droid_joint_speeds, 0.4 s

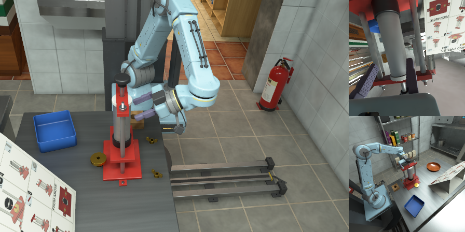R joints -32 20 -19 102 -84 100 90, 508 -32 216, 0 -88 -47, 100 0 0, 62. Torso joints 360. Camera 1186 -103 804, -74 19 -65, 16 98 11

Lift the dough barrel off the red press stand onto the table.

[0.08, -0.03, -0.03, 0.04, 0.00, -0.09, 0.01, 0.14, 0.000]
